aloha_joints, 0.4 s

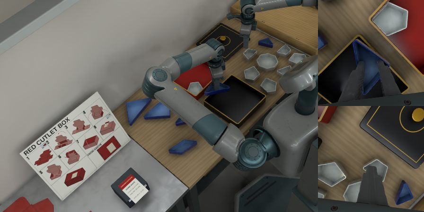R joints 107 43 -106 99 -78 84 16, 624 -255 980, 0 1 -100, 61 -80 -1, 0. L joints 112 19 -108 111 -73 74 -30, 519 31 980, 0 1 -100, 90 -43 -1, 29. Torso joints 662. Base. Camera -387 722 2419, 55 -23 -80, -56 -81 -15
[1.962, 0.337, -1.885, 1.931, -1.279, 1.292, -0.525, 0.23, 1.870, 0.749, -1.845, 1.726, -1.365, 1.461, 0.287, 0.00, 0.662, 0.000, 0.000, 0.000]

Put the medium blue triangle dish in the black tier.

[1.893, 0.105, -1.852, 1.752, -1.294, 1.285, -0.625, 0.26, 1.867, 0.937, -1.871, 1.656, -1.403, 1.491, 0.157, 0.00, 0.663, 0.000, 0.000, 0.000]
